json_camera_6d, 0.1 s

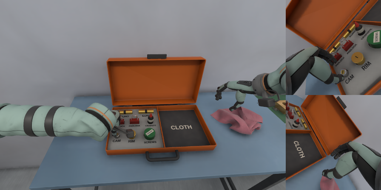R 293 27 475, -5 72 70, -43 -64 63, 44, tips 12 11 105, 18 67 105, 3 68 105. L -100 127 508, -2 73 68, 1 68 -73, 37, tips 12 -12 104, 18 -62 106, 4 -62 105. Base. Camera 492, 1 -77 -64
{"right": {"position": [0.293, 0.027, 0.475], "rotation": [-0.901, 0.268, -0.342, -0.432, -0.644, 0.631], "gripper": 0.044, "thumb": [0.012, 0.011, 0.105], "index": [0.018, 0.067, 0.105], "middle": [0.003, 0.068, 0.105]}, "left": {"position": [-0.100, 0.127, 0.508], "rotation": [1.000, 0.007, 0.018, 0.009, 0.681, -0.732], "gripper": 0.037, "thumb": [0.012, -0.012, 0.104], "index": [0.018, -0.062, 0.106], "middle": [0.004, -0.062, 0.105]}, "base": [0.000, 0.000, 0.000]}

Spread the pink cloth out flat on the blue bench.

{"right": {"position": [0.292, 0.027, 0.475], "rotation": [-0.901, 0.268, -0.342, -0.432, -0.644, 0.631], "gripper": 0.044, "thumb": [0.012, 0.011, 0.105], "index": [0.018, 0.068, 0.105], "middle": [0.003, 0.068, 0.105]}, "left": {"position": [-0.093, 0.083, 0.483], "rotation": [0.994, 0.078, -0.079, -0.111, 0.690, -0.715], "gripper": 0.045, "thumb": [0.013, -0.011, 0.104], "index": [0.018, -0.068, 0.106], "middle": [0.004, -0.068, 0.105]}, "base": [0.000, 0.000, 0.000]}
